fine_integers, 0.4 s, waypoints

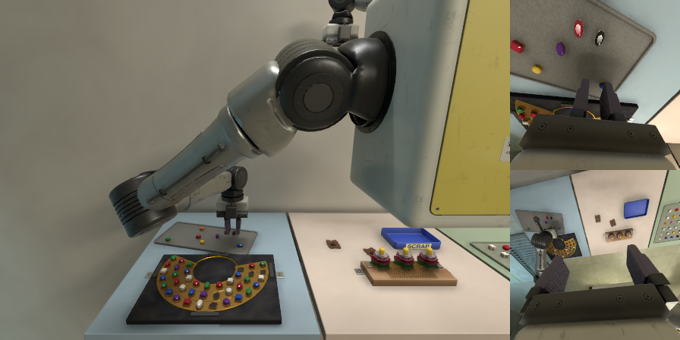R 525 46 569, 0 0 -100, 0 -100 0, 94. L 434 368 59, 0 -1 -100, -5 -100 1, 21. Camera -340 317 456, 97 -2 -25, -2 -100 1
52524,4568,56919,31414,-1,10,9400,43391,36843,5893,31343,-858,-32,2100

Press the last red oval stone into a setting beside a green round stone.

52521,4562,56903,31418,1,3,9400,50461,39853,4453,31378,-527,104,2100
